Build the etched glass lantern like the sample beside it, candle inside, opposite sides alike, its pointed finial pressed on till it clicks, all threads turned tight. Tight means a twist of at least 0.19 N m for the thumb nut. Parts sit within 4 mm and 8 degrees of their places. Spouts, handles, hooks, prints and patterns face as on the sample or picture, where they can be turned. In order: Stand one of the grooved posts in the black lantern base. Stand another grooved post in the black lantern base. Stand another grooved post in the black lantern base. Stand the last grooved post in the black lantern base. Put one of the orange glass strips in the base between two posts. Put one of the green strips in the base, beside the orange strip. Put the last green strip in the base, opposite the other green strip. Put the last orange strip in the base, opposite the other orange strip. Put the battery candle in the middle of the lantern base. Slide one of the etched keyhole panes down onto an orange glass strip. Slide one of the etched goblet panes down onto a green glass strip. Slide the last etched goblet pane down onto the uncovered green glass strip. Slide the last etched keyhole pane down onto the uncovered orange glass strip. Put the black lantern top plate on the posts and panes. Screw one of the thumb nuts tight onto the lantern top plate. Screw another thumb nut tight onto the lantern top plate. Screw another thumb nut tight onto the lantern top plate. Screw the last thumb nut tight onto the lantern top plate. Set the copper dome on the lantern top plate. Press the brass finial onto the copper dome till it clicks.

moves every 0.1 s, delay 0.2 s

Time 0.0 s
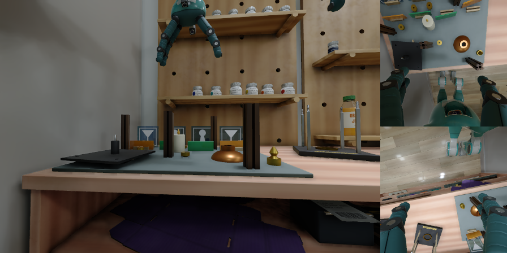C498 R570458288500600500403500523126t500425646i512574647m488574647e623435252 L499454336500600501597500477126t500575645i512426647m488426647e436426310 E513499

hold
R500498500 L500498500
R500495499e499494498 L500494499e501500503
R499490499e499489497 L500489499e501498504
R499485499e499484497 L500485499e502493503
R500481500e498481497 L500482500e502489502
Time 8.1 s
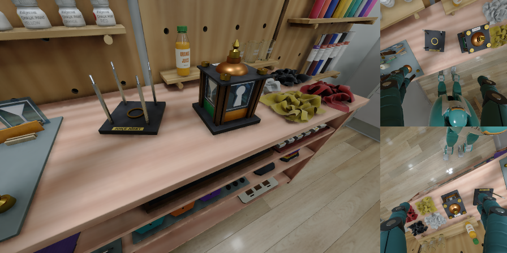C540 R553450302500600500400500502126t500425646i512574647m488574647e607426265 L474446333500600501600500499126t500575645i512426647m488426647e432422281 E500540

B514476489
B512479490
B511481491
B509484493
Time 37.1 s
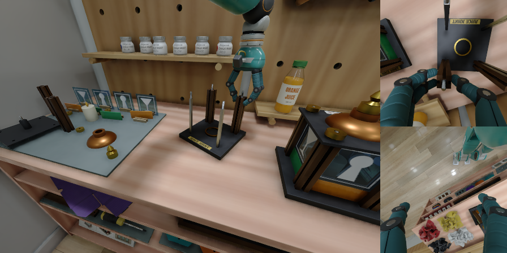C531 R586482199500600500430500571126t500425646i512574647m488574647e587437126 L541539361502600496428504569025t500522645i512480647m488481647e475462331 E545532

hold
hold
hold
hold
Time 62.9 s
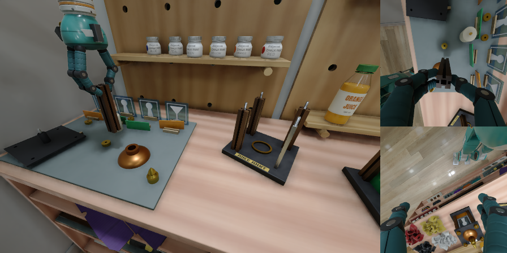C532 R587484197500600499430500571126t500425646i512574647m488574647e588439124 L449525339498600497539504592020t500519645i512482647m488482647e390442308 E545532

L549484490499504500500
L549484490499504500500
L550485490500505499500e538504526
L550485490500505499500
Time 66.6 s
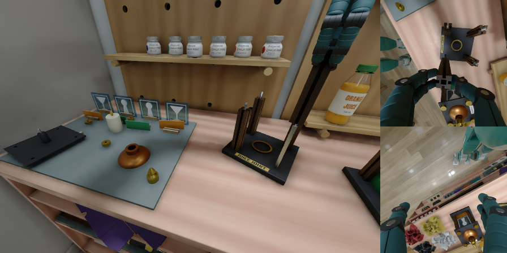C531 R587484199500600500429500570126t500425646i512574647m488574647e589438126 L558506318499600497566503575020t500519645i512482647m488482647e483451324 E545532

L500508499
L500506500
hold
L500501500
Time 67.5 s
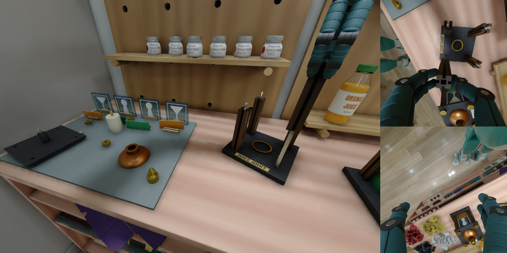C531 R587484199500600500429500570126t500425646i512574647m488574647e589438126 L558510318500600497566503575020t500519645i512482647m488482647e483453325 E545532

L500530500
L500534500
L500534500
L500534500
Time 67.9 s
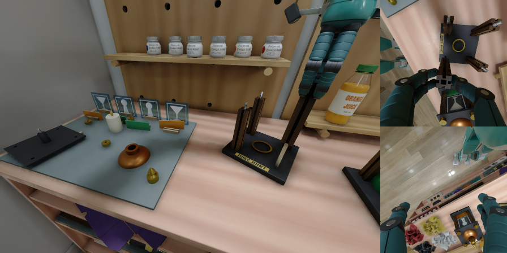C531 R587484199500600500429500570126t500425646i512574647m488574647e589438126 L558522318499600497566503575020t500519645i512482647m488482647e484459326 E545532

L500534500
L499529500
L500523500
L500516500
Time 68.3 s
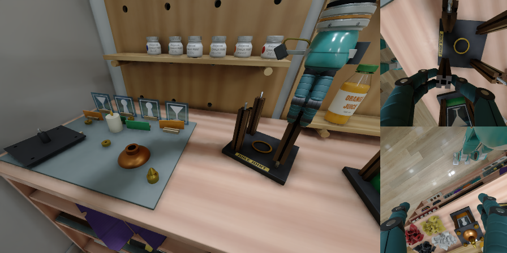C531 R587484199500600500429500570126t500425646i512574647m488574647e589438126 L558536318499600497566503575020t500519645i512482647m488482647e485467326 E545532

L500510500
L500504500
hold
hold
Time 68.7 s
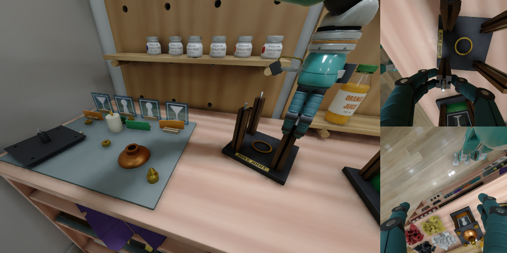C531 R587484199500600500429500570126t500425646i512574647m488574647e589438126 L558541318499600497566503575020t500519645i512482647m488482647e485469325 E545532

Lt500493498i500505499m500505499
Lt500499500i500501500m500501500
Lt500502500i500499500m500499500
Lt500503500i500497500m500497500
Lt500503500i500496500m500496500
Lt500507500i500493500m500493500
Lt500505500
L500500500
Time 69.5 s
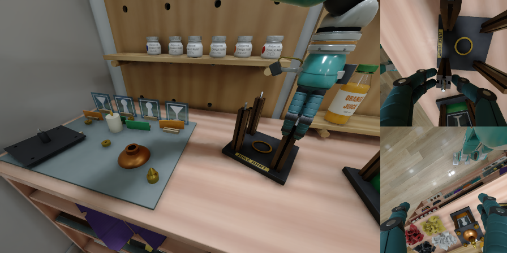C531 R587484199500600499429500570126t500425646i512574647m488574647e589438126 L558541318499600497566503575030t500524646i512477647m488477647e485469325 E545532

hold
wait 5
L500494500
L499486500
L493474502500499500500
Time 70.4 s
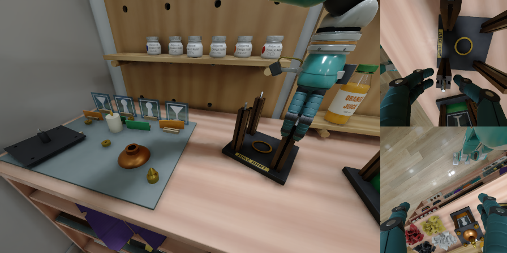C531 R587484199500600500429500570126t500425646i512574647m488574647e589438126 L558541318499600497566503575037t500527646i512474647m488473647e485469325 E545532

L483469504t500495500i500505500m500505500
L468476509501498500500t500494500i500506500m500506500e468479515
L455489512501497500500t500494500i500506500m500506500
L449496513500496500500t500494500i500506500m500506500
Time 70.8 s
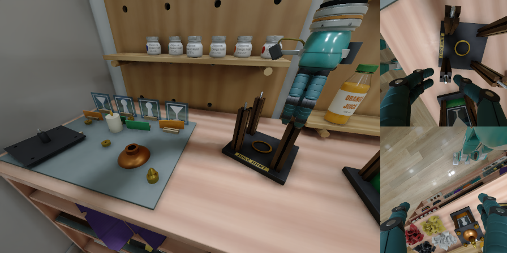C531 R587484199500600500429500570126t500425646i512574647m488574647e589438126 L553530319500600497565502576032t500525646i512476647m488475647e477461329 E545532

L448498513500496500500t500497499i500502499m500502499
L448500513501496500500t500493498i500505498m500506498
L448501514501497500500t500497499i500502499m500503499
L448502515500497500500t500494498i500505499m500505499
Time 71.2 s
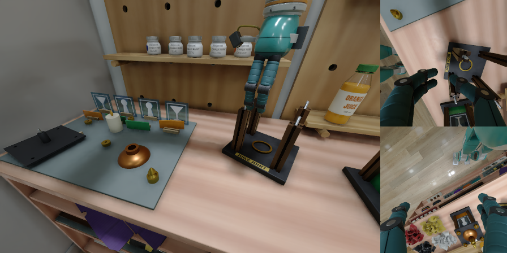C532 R587484197500600500430500571126t500425646i512574647m488574647e588439124 L533529323501600499562501579020t500519645i512482646m488481647e457458335 E545532

L449502516500496500500t500491497i500508498m500507498
L450503516501496500500t500500501i500499500m500500501
L450504517501496500500t500505502i500497501m500497501
L450504518501496500500i500496502
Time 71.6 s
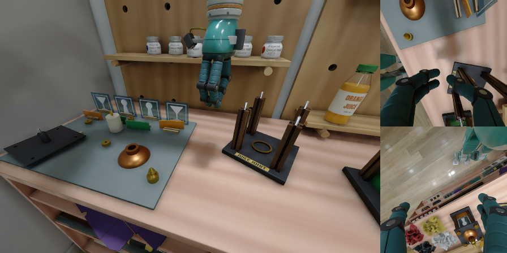C531 R587484199500600500429500570126t500425646i512574647m488574647e589438126 L509529331501600500556499583006t500511643i512488645m488487645e432455335 E545532

L450505518501497500500t500504501m500498501
L451506519501497500500
L451507520501496500500
L451507520501496500500
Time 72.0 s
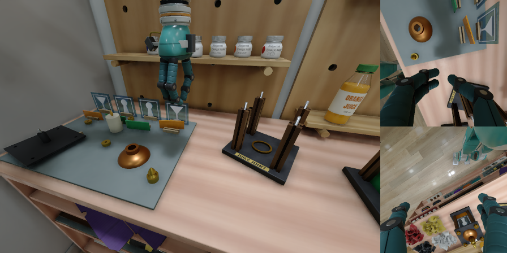C531 R587484199500600500429500570126t500425646i512574647m488574647e589438126 L487531338502600502552498586016t500517645i512484647m488484646e412452329 E545532

L451508520501496499500
L452508521501496499500
L453509522501497500500
L453510523501497500500
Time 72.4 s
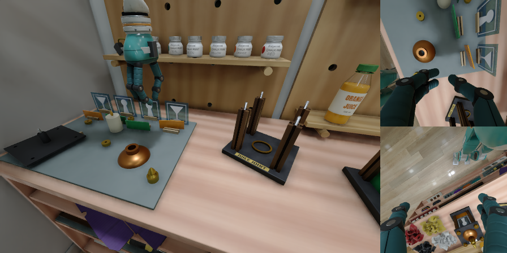C532 R587484197500600500430500571126t500425646i512574647m488574647e588439124 L468535346503600503548496588017t500517645i512484647m488483647e400448320 E545532

L453511523501496500500
L453511524501496500500
L454512524501496500500
L455513525501496500500
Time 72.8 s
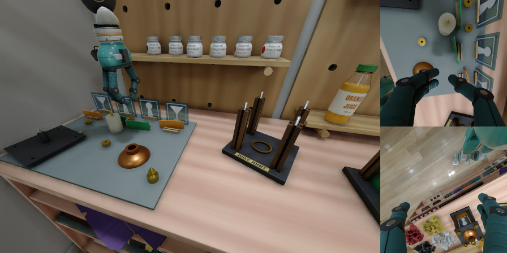C531 R587484199500600500429500570126t500425646i512574647m488574647e589438126 L445539356503600504542495591017t500517645i512484647m488483647e391445313 E545532

L455513525502497500500
L455514526502497500500
L456514526501496500500
L457515527501496500500
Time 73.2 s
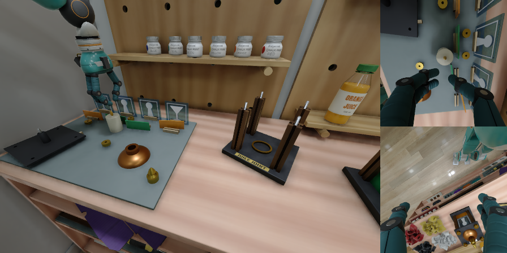C531 R587484199500600500429500570126t500425646i512574647m488574647e589438126 L426545367503600506537493593017t500517645i512484647m488483647e390445312 E545532

L457516527502497500500
L457516528502497500500
L457516527501497500500e512517515
L460515526501497501500e513520515
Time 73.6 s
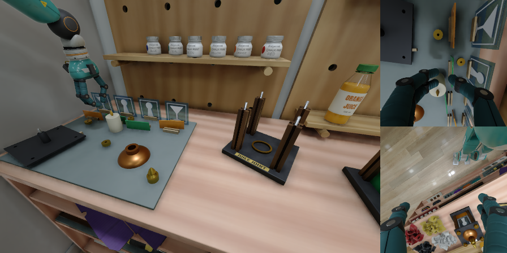C531 R587484199500600500429500570126t500425646i512574647m488574647e589438126 L409550377503600507533492594017t500517645i512484647m488483647e391448314 E545532

Re500500501 L467512524502497501500e512522514
L475513514
L487509509501499500500
L495505504
